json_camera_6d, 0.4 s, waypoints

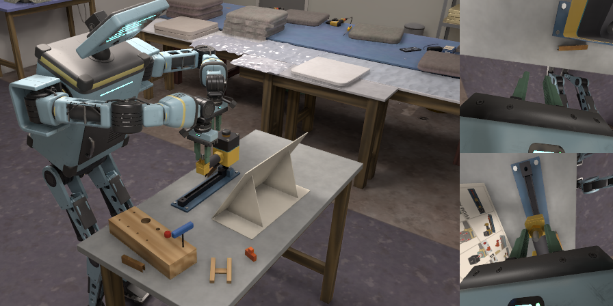R -103 20 1806, -2 88 48, -82 -28 50, 32. L -63 -101 2040, -1 88 48, -65 36 -67, 29. Base. Camera 1042, 2 -88 -48
{"right": {"position": [-0.103, 0.020, 1.806], "rotation": [-0.571, 0.382, -0.727, -0.821, -0.285, 0.495], "gripper": 0.032}, "left": {"position": [-0.063, -0.101, 2.040], "rotation": [0.761, 0.320, -0.564, -0.649, 0.359, -0.671], "gripper": 0.029}, "base": [0.000, 0.000, 0.000]}

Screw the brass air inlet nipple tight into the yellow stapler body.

{"right": {"position": [-0.103, 0.021, 1.807], "rotation": [0.276, 0.460, -0.844, -0.961, 0.112, -0.253], "gripper": 0.032}, "left": {"position": [-0.063, -0.101, 2.039], "rotation": [0.761, 0.320, -0.564, -0.648, 0.359, -0.671], "gripper": 0.029}, "base": [0.000, 0.000, 0.000]}
